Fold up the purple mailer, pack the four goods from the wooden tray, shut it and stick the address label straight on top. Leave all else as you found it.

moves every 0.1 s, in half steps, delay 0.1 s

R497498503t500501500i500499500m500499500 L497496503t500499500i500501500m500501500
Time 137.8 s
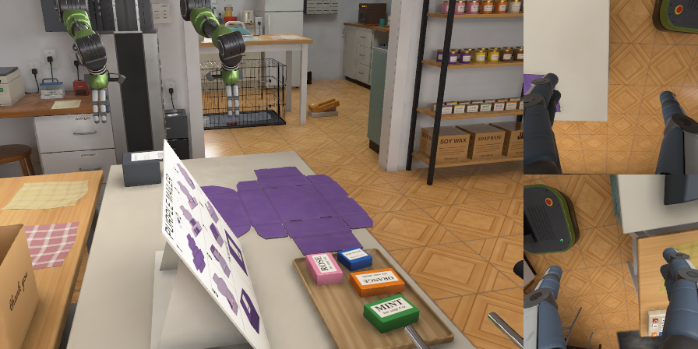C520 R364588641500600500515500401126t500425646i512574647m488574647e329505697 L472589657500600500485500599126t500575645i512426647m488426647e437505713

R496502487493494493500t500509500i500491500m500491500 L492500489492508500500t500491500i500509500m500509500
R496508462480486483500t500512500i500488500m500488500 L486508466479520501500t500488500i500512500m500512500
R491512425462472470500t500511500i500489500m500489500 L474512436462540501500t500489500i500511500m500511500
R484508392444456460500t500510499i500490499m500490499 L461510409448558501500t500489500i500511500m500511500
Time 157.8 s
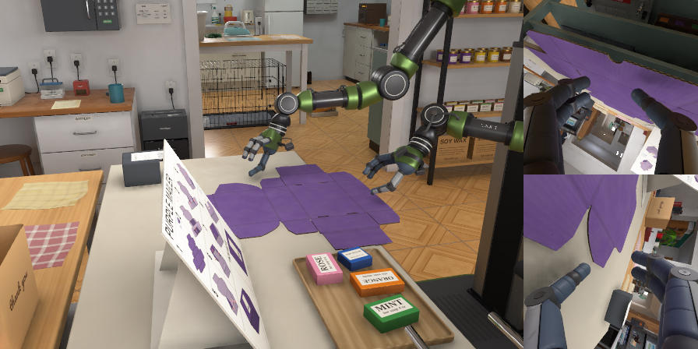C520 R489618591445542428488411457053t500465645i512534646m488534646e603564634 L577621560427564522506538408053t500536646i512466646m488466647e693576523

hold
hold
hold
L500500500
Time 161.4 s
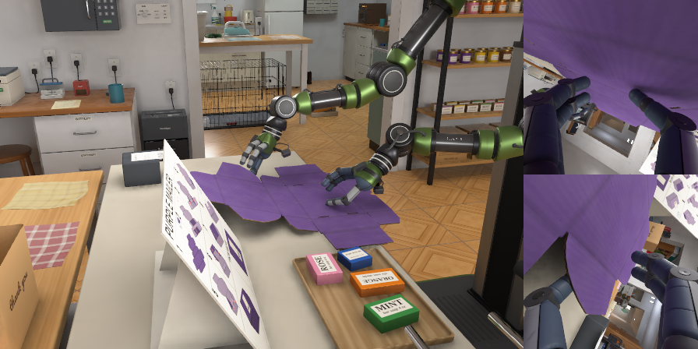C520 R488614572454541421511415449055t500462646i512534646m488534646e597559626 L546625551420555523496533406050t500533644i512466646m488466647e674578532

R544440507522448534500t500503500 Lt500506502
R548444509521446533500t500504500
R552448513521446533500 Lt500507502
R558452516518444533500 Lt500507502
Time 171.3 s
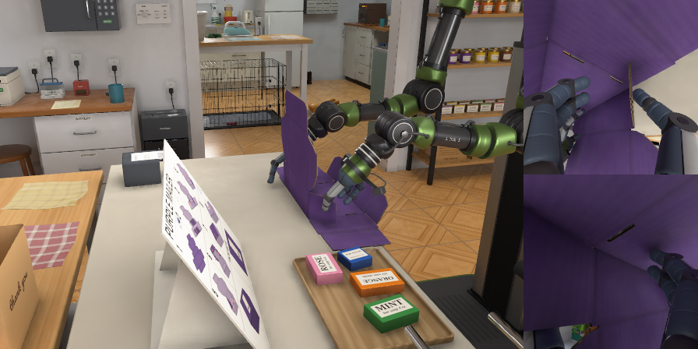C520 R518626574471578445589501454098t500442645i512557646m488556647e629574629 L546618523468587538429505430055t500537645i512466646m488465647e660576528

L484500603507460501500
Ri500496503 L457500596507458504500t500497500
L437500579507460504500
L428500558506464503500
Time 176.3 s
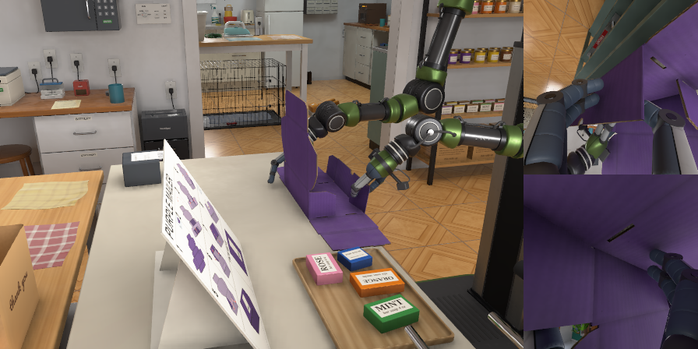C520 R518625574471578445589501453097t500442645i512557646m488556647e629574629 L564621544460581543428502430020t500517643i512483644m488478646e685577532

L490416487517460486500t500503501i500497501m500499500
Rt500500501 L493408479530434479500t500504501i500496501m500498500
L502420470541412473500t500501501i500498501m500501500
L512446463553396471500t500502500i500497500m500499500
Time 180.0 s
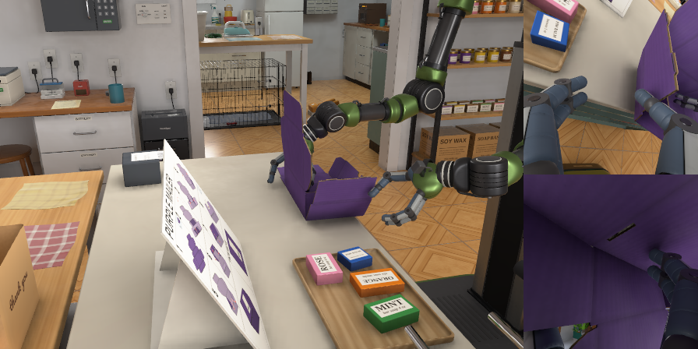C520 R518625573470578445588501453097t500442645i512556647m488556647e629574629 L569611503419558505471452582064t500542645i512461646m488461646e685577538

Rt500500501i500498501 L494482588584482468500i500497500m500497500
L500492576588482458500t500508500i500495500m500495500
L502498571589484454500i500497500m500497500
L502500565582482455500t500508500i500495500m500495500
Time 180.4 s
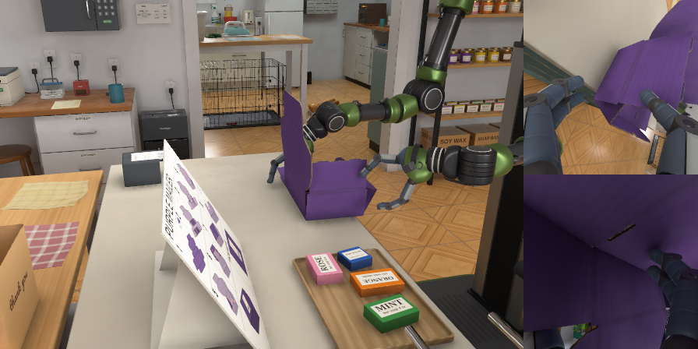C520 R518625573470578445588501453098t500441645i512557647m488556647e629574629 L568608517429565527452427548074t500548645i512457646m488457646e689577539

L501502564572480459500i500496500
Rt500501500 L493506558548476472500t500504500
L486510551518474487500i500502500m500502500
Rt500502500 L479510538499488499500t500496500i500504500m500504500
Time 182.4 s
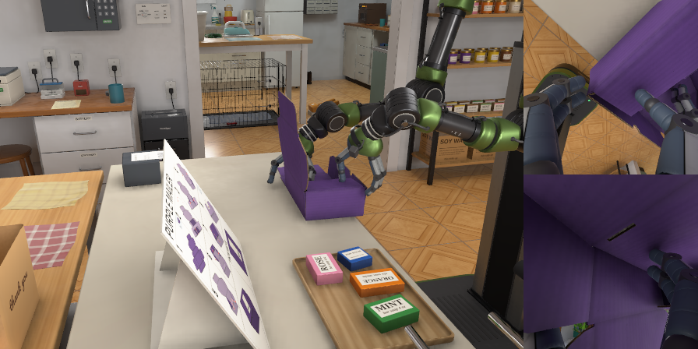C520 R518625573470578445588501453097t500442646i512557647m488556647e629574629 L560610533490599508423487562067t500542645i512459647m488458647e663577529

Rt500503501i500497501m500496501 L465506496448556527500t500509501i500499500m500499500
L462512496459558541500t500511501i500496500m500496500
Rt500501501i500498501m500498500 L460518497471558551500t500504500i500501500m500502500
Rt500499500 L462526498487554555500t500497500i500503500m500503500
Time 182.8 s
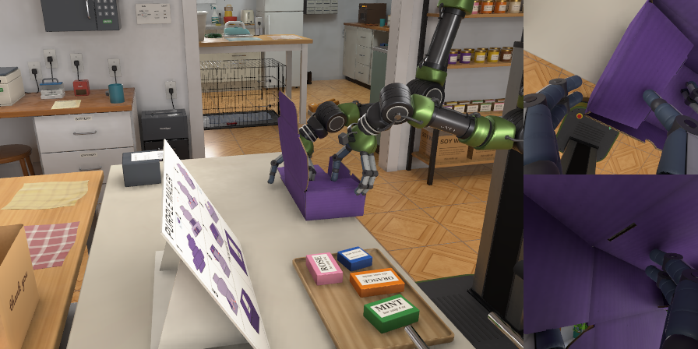C520 R518625573470578445588501453094t500444646i512557646m488553647e629574629 L554610532472595488447495584081t500553646i512455647m488455647e661576530

Ri500499501m500501500 L462530498501548555500t500499500i500501500m500501500
Rt500498500m500502500 L465532496501538544500t500490500i500507499m500507499
L466534494494526528500t500480499i500515498m500515498
L469538494482514513500t500474498i500518498m500518498
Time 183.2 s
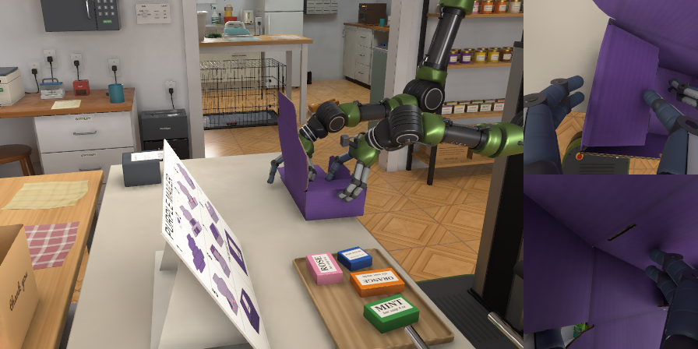C520 R518625573469578445588501453096t500442646i512557646m488554647e629574629 L547613532444583498473484595076t500552645i512459646m488459646e667577530

Ri500500501 L473544493470506501500t500467495i500522496m500521496
Rt500501500i500499501 L477556489466502494500t500466494i500518496m500520496
L479568484466498491500
L480578480466496488500t500465494i500520495m500523495
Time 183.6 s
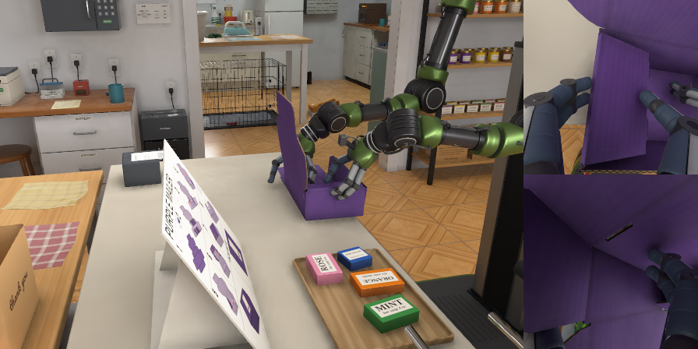C520 R519625573468578446588502452096t500441646i512554647m488555647e629574629 L545613532440579495480491598061t500547643i512470645m488467645e666577530

L482586476466494486500t500464495
R490510499500500497500 L490508499501500499500i500520495m500522495
hold
hold
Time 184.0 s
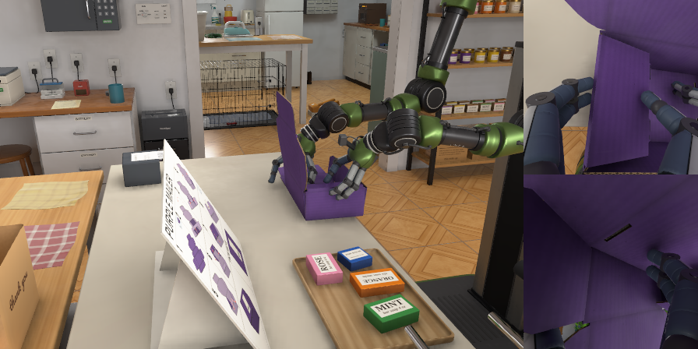C520 R518625573469578445587501452096t500442646i512555646m488555647e628574629 L545613531439579496481490598053t500541642i512472645m488470645e665577530

Lt500472494i500520495m500523494
R504506501501500504500
R504506501
R504510501
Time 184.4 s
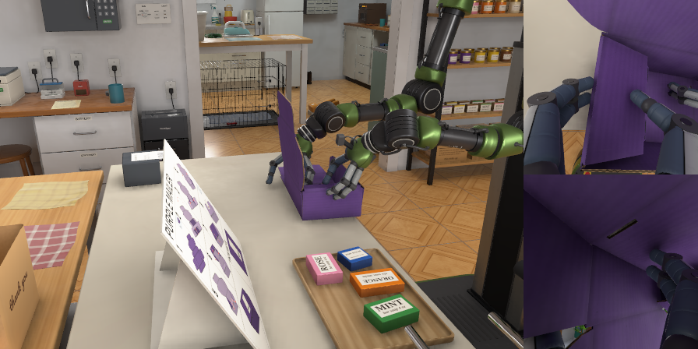C520 R517626573470578445588500452097t500442646i512557646m488555647e628574629 L543612531439579497481489598047t500534642i512471646m488469647e665577530

R503516500t500499500
R504520501 L503514503500500494500t500477495i500520494m500523493
R503524503i500500501 L507510501514500492500t500488500i500509498m500512498
R503526503 L514504500516494479500t500504503i500493500m500496500
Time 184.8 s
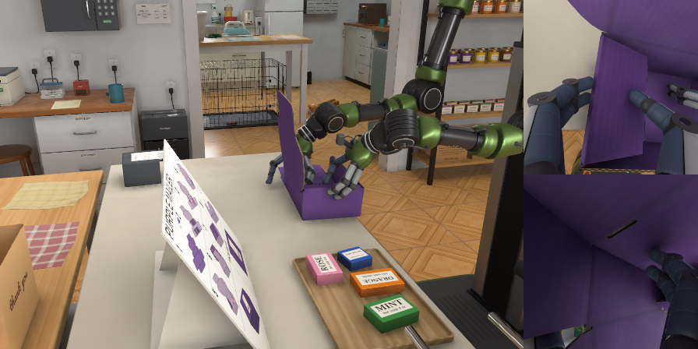C520 R517626573470577444588500452097t500441646i512557646m488555647e628574629 L543612532439579498481488597046t500533642i512471646m488468647e665577530

Rt500501500i500499501 L527498502506480463500t500512503i500486500m500489500
Rt500503500i500497501m500499500 L538494504496464448500t500510502i500487500m500491499
Ri500496501m500498500 L542490503493452439500t500517501i500484500m500485499
L542488500503446438500t500508500i500495500m500495500
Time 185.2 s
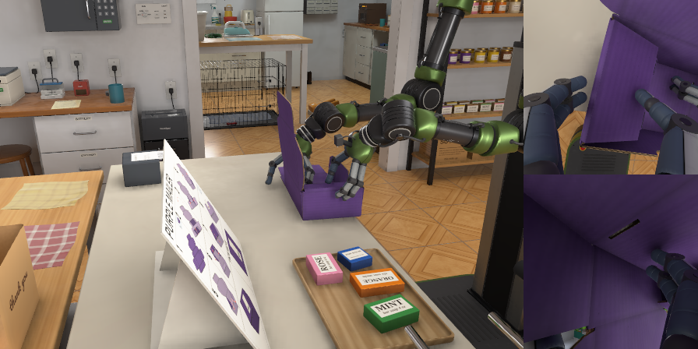C520 R517626573470577444588500453097t500442646i512558646m488555647e628574629 L548612532457590495466489594066t500542646i512460647m488460647e663577529

Ri500497502m500499500 L545494500517440441500t500514499i500490500m500490500
Rt500499501m500501500 L548500503531438452500i500494500
Rt500499500i500498502 L552508505541436465500t500517499i500486500m500486500
Rt500498500m500502500 L544510505543446480500t500510500i500492500m500492500
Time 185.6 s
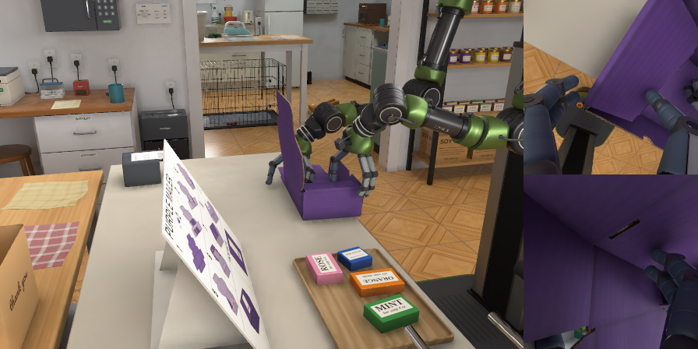C520 R516626573470578444588499453096t500443646i512559645m488554647e627574629 L556611532489599496436495576090t500557645i512450647m488450647e657576530

L528510506537462492500t500507500i500494500m500494500
Ri500498501 L511508506527480502500t500495501i500503500m500504500
L499506504520492509500m500504500
Rt500501500i500498501 L493506504515500510500t500486501i500504500m500505500
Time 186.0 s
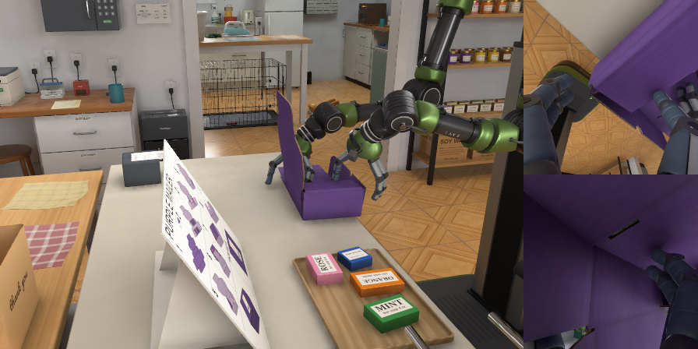C520 R517626573471578444588499453098t500441646i512558646m488555647e627574629 L560612533492599514421485559103t500564645i512444647m488444647e662576529

L490506504514502511500t500487501i500504500m500505500
L489504503513504513500t500488500i500511500m500510500
L490504501513504513500t500488500m500505500
L493504499513504513500t500488500i500511500m500511500
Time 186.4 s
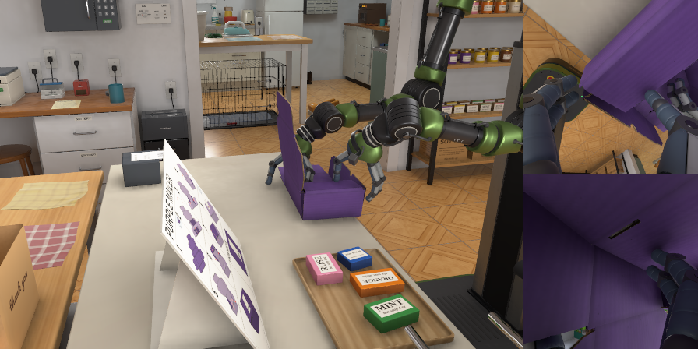C520 R517626573470578444588500453098t500442646i512559645m488555647e627574629 L559613534486596523423475558084t500553645i512452647m488452647e663577529

Rt500499500 L496502496515504516500t500488500i500499500m500505500
L499502490515504518500t500488500m500512500
L500502489518502521500t500489500m500505500
L503502486520498523500t500488500i500501500m500512500
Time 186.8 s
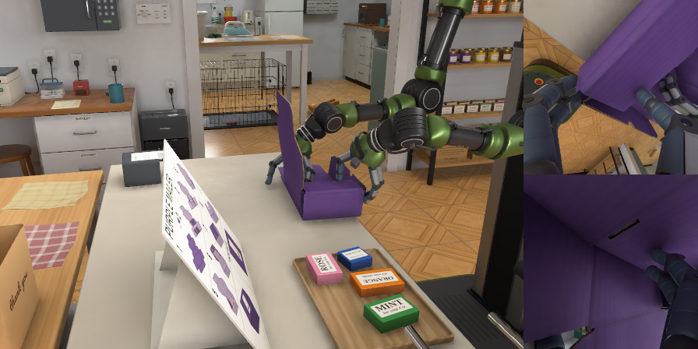C520 R517626573470578444588500453098t500441646i512558645m488555647e627574629 L558613534478592531427463557069t500542645i512450647m488461647e665577529

L507500484522494526500t500499500i500501500m500501500
Ri500499502 L507500487520492523500t500492498i500510500m500508499
L504500490513494516500t500491498i500512500m500508498
Li500511500m500507499
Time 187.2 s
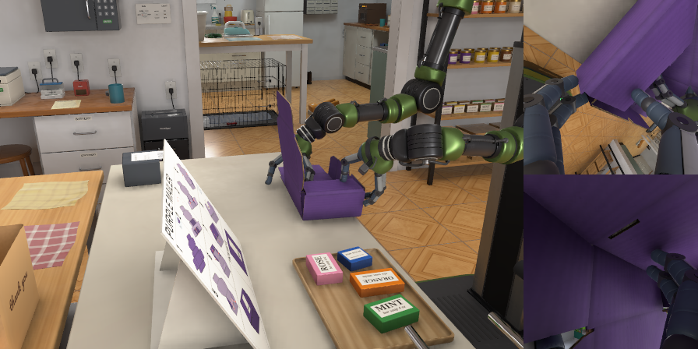C520 R517626573470578444588500453098t500441646i512558645m488555647e627574629 L559613532465584541431447549055t500532644i512454647m488467646e672578530

Ri500498501 Lt500497500i500507500
Rt500501500 Lt500501501i500506500m500504500
Rt500502500i500497501m500499500
R508524503t500501500 L499498501501500501500t500498500i500508499m500505499
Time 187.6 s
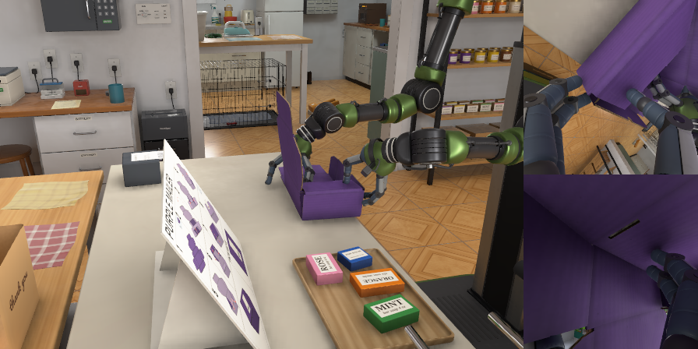C520 R517626572470577444588499452098t500441646i512558645m488555647e627574629 L559613531464583542431446549050t500530645i512456647m488469646e672578530

Ri500498502 L497494500507500507500m500505500
Rm500501500 L496490499513498516500
Rt500499500 L496488499515498518500i500505500
L497490497514496517500
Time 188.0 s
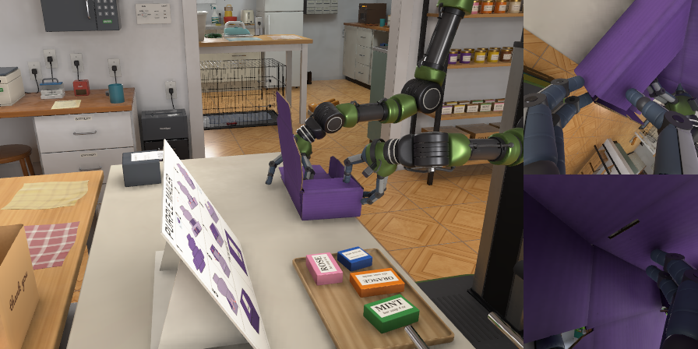C520 R517626572470577444588499452097t500442646i512558646m488555647e628574629 L559612531460580545434441546047t500528644i512459646m488471647e673578530

Ri500499501 L497492497511498511500t500497500i500505500m500506499
Li500506500
Li500507500m500505499
hold
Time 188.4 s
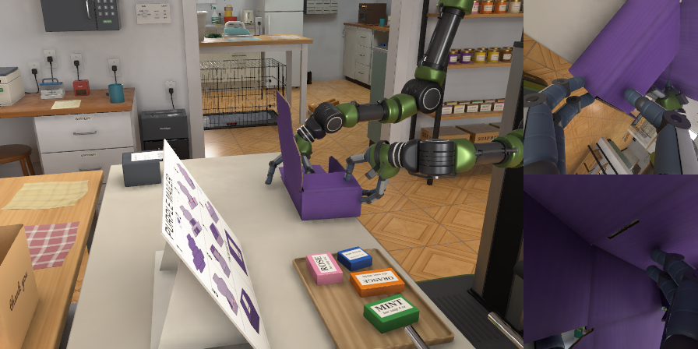C520 R517626572470577444588499452098t500441646i512558645m488555647e628574629 L559611531454574549437434541043t500526644i512460646m488472647e674578530

hold
hold
L497504506485494482500
L493506510468488462500
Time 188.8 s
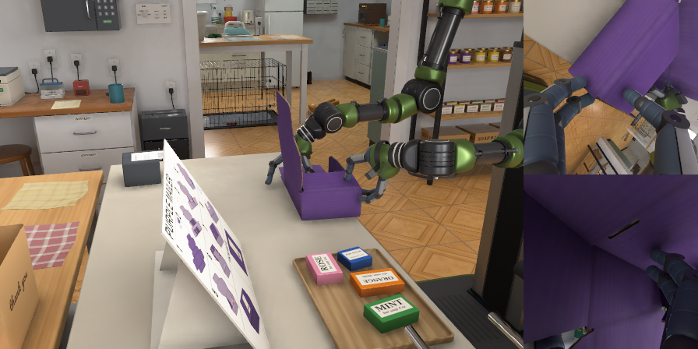C520 R517626572470577444588499452098t500441646i512558645m488555647e628574629 L559611531455575549437434541041t500525644i512461647m488473646e674578530

L489506514458494452500t500501500i500504500m500501500
L483506517455504449500t500506501m500495501
L476510518456512445500t500514501i500498500m500487501
L474514520458514443500t500515501i500498500m500486500
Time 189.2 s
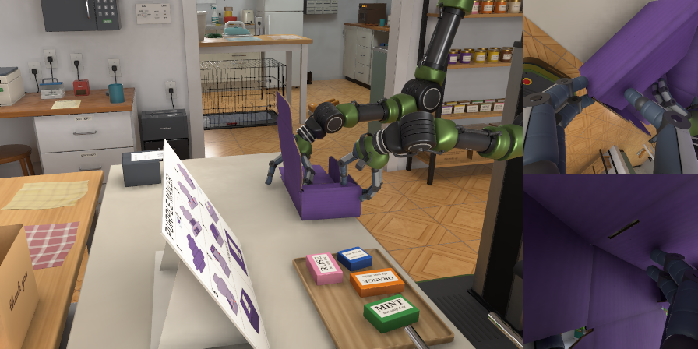C520 R517626572470577444588499452098t500441646i512558645m488555647e628574629 L558612532476592529423463552044t500528645i512463647m488472647e669577529

L479510515469510457500t500513501i500499500m500489500
L489506511482506476500t500509500m500495500
Lm500499500
Lt500496500i500503500m500503500
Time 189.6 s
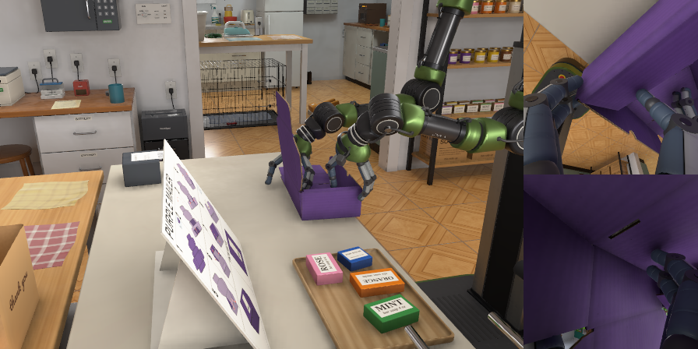C520 R516626572470577444588499452098t500441646i512558645m488555647e628574629 L555614534498599514421490560068t500543646i512457647m488460647e654575528

Lt500486498i500509499m500509499
Lt500476496i500516498m500516498
Lt500474494i500521497m500520496
L499498501t500487497i500515498m500513498
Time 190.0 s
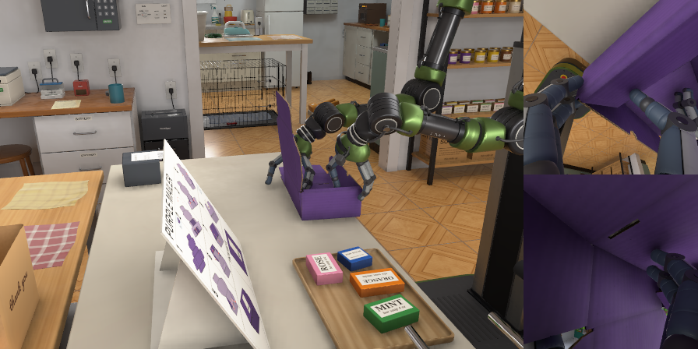C520 R517626572470577444588500452098t500441646i512558645m488555647e628574629 L555614534499599514421491561050t500529644i512459647m488465646e654575528

Lt500496499i500515498m500512498
Lt500505502i500511499m500506499
Lt500506502i500509499m500504499
L500496500494500500500t500509503i500506500m500501500
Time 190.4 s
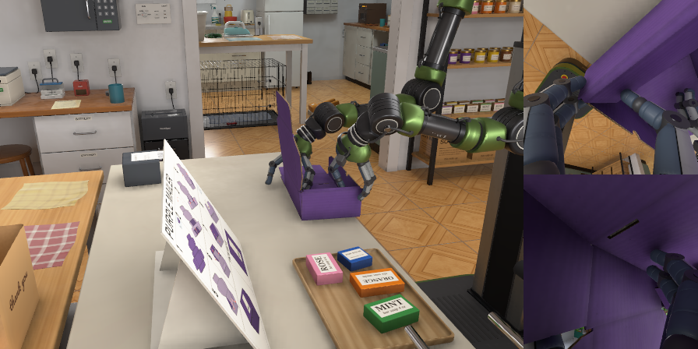C520 R517626572470577444588499452098t500441646i512557645m488555647e628574629 L556615534499599514421491561041t500522642i512461646m488469646e654575528

L506494492489502500500t500516503i500499500m500492501
L507494487482508501500t500521502i500493500m500485501
L506494486476516504500t500507501i500504500m500497500
L496496487467530510500t500510500i500496500m500492500
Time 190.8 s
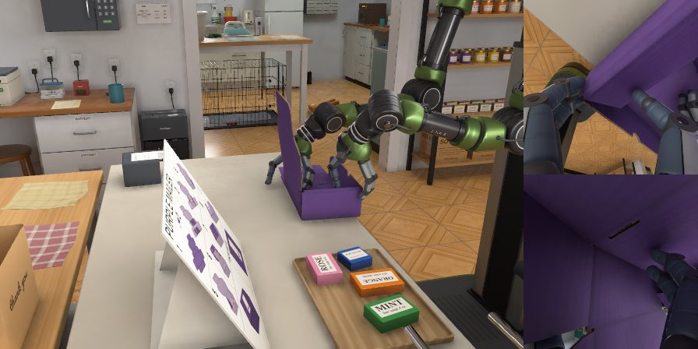C520 R516626573470577444588499452098t500441646i512558645m488555647e628574629 L556614533499600507423495563064t500540646i512458647m488460647e654575528

L482496490460544520500t500506500
L470498493460554528500t500511500i500492500m500492500
L465502498464558538500t500505500i500499500m500499500
L463506500473556544500t500498500i500502500m500502500
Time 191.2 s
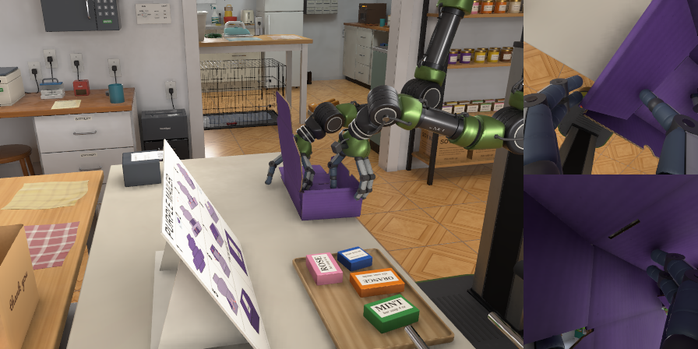C520 R516626572470577444588499452098t500441646i512558645m488555647e628574629 L553613530487598488441502580077t500549646i512455647m488454647e655575530

L463512503483556548500t500487499i500509499m500508499
L459516501493556549500t500478498i500515499m500514499
L455520500498556549500t500474496i500519498m500518498
L456522498497544542500t500473494i500521497m500521497
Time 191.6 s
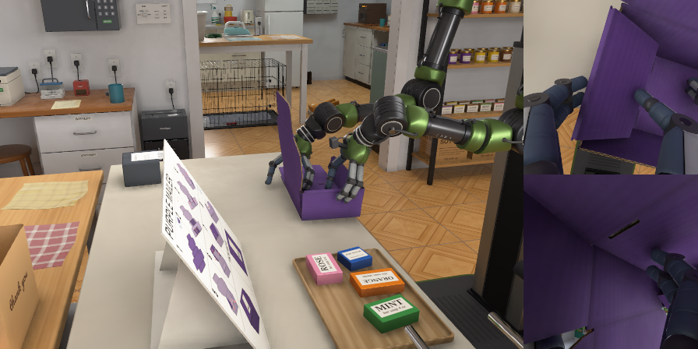C520 R517626572470577444588499452098t500441646i512558645m488555647e628574629 L546615531457590488469498595055t500536645i512465646m488463646e660576530

L463522497493528530500t500485496i500513497m500514497
L473526496487514515500t500491499i500514498m500514498
L479532496483506506500t500501502i500509499m500510499
L486536494480502500500t500503503i500507500m500506500
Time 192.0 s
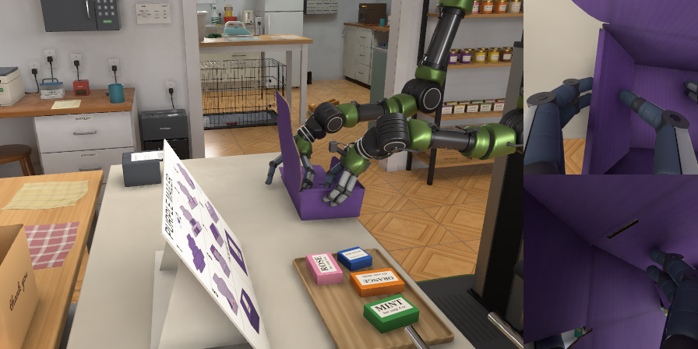C520 R517626572470577444588500452098t500441646i512557645m488555647e628574629 L540618530442581493485498599030t500519641i512473645m488473645e660576529

L490538493483502497500i500509499m500506500
L496538487492500497500t500491498i500515497m500511498
L500536483504500499500t500478492i500522493m500518495
L503534477523500500500t500476491m500519494
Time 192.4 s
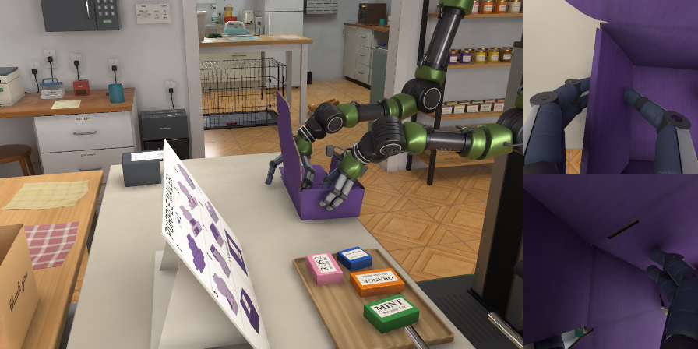C520 R517626572470577444588499452098t500441646i512557646m488555647e628574629 L539621529441580488486505599033t500525644i512475646m488475646e659576529

L503532475541500502500t500477491
L503530475541498502500i500518494m500516495
L502526479531498500500i500516495
L502522484523498500500m500513496
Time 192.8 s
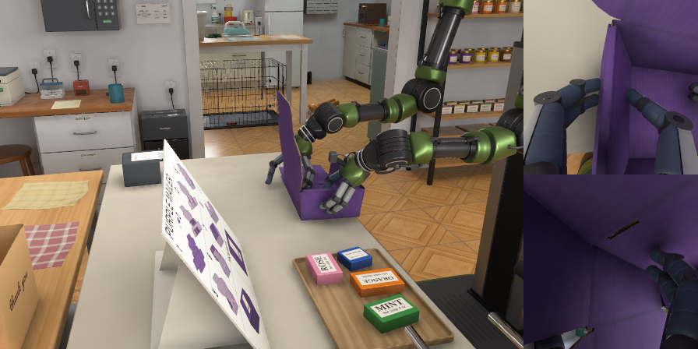C520 R517626573469577444587500452098t500441646i512558646m488555647e627574629 L539622527439579504487486598030t500528643i512482643m488480644e659576527

L501518487518498499500
L501514487518498499500
L501508487518498499500
L500506489516498499500
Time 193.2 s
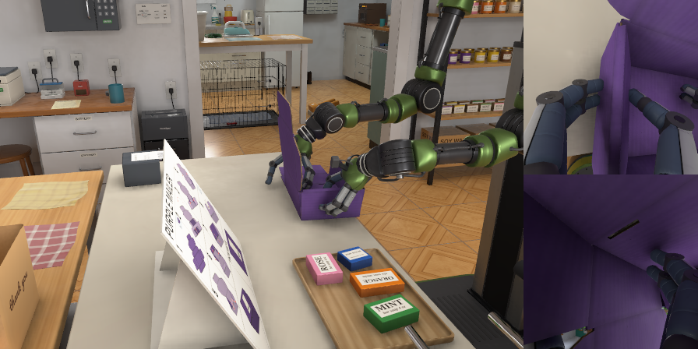C520 R517626573470577444588499452098t500441646i512558646m488555647e628574629 L539622527438577513488475596030t500529644i512484643m488481643e658576526

L500502489511498500500
L501498490t500472490i500509498m500511497
L500496492504498499500
L501494493
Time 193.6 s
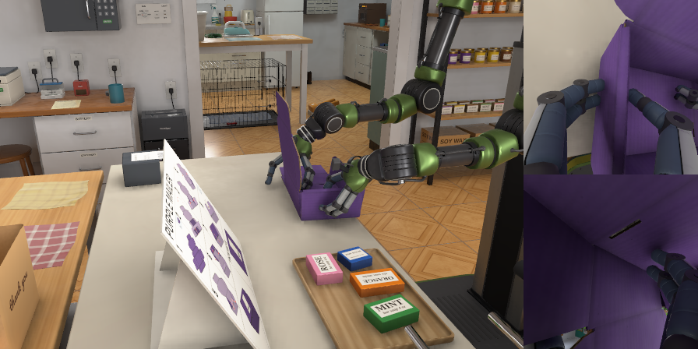C520 R516626572470577444588499452099t500441646i512559645m488555647e628574629 L539622526438576517488469594029t500529644i512485643m488481644e658576525

L501494493
Rt500501500 L501494493
Ri500497502m500499500 Li500511495m500514495
Ri500496502
hold
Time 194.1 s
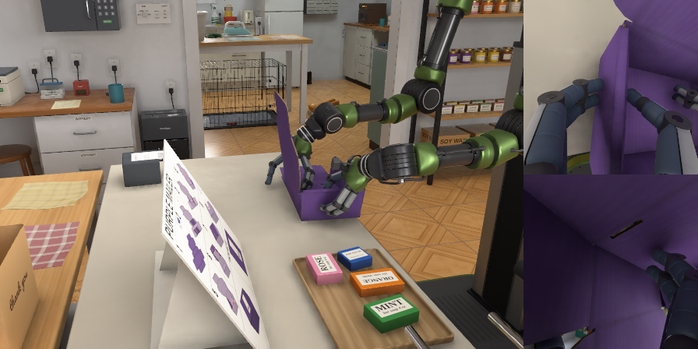C520 R516626572470577444588499452098t500442645i512560645m488555647e628574629 L539622526438577517487469594028t500527644i512484644m488480644e658576525

Ri500497501
Rm500501499
L500500500500500500500
hold
hold
hold
L500500500500500500500
Lt500476491
hold
hold
L500500500
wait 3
Rt500499500 Lt500479492m500514495
Lt500490497i500505498m500507498
Lt500501500i500499500m500500501
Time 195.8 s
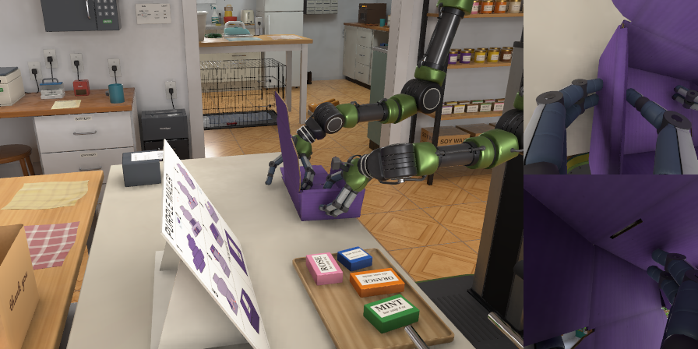C520 R516626572470577444588499452099t500442645i512559645m488556646e628574629 L539622526438577517488469594028t500526644i512483644m488479644e658576525

Lt500502500i500498500m500498500
Lt500502500i500498500m500498500
hold
Li500499500m500499500
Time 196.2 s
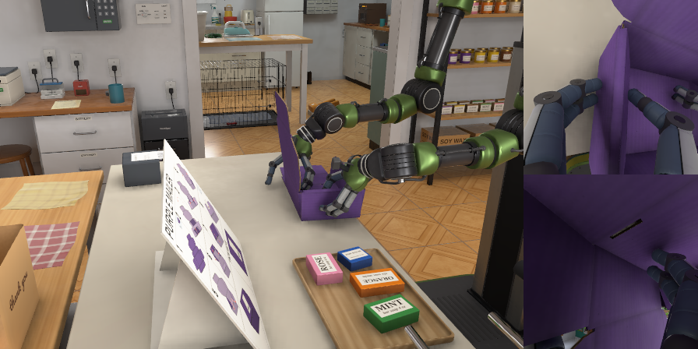C520 R516626572470577444588499452099t500441645i512559645m488556646e628574629 L539621526438577517488469594035t500530644i512481644m488476645e658576525

L507490510486498491500t500504501i500490502m500493501
L518474518465496481500t500503501i500491502m500495501
L531462523458482466500t500513501i500483502m500487502
L545456517462464453500t500506501i500494501m500496501
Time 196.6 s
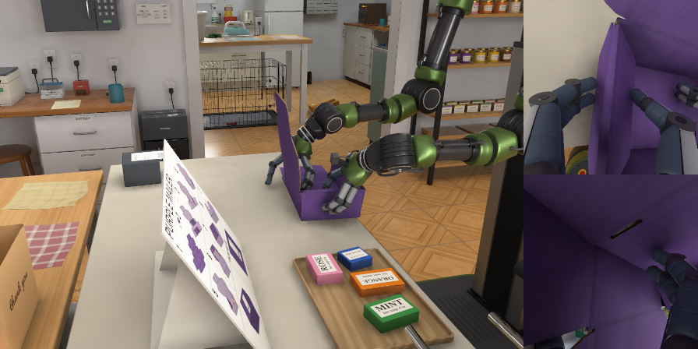C520 R516626572470577444588499452099t500441645i512559645m488556646e628574629 L541620527443582508485480597045t500534645i512473646m488472646e658576526

L552460510479448445500t500514500i500488501m500489501
L551468503495438441500t500508500i500496500m500496500
L548478500513434442500t500516499i500488500m500488500
L548488500527430448500t500511499i500494500m500494500
